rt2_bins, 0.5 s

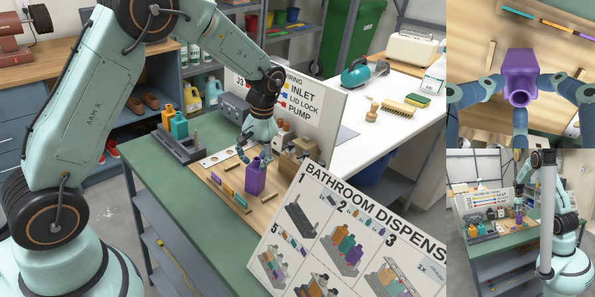R 494 -119 124, 0 0 -100, 44 90 0, 39, tips 0 -27 146, 24 13 146, -24 14 146. Base. Camera -121 -491 679, 63 51 -59, 63 -78 1

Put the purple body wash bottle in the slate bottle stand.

0 128 128 128 128 128 128 248 128 144 124 111 118 122 145 119 123 128 128 128
